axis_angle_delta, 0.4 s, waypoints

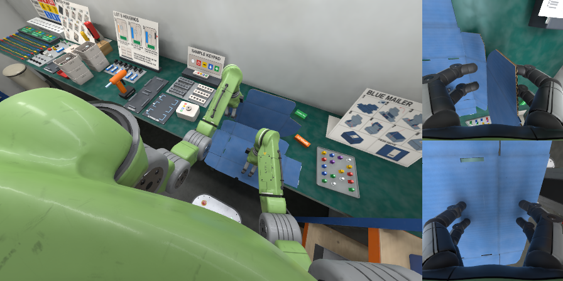R 402 -42 23, -9 1 -100, -100 -2 9, 92, tips 18 -54 147, 18 54 146, -18 55 147, -18 -54 147. L 611 152 140, 19 -13 -97, 98 4 19, 48, tips 18 32 131, 18 -32 131, -18 -32 131, -18 30 130. Base. Camera 89 30 760, 42 22 -88, 46 -89 0

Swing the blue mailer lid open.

right position: 0.9 -2.7 2.2; rotation: -0.14 -0.87 0.48 3.3; gripper: 9.2; thumb: 0.0 -0.1 0.0; index: 0.0 0.0 0.1; middle: 0.0 0.0 0.0; ring: 0.0 -0.1 0.1
left position: 4.4 0.3 -3.2; rotation: -0.26 0.97 -0.04 0.9; gripper: 4.8; thumb: 0.0 0.0 0.0; index: 0.0 0.0 0.0; middle: 0.0 0.0 0.0; ring: 0.0 0.0 0.1
base: 0.0 0.0 0.0
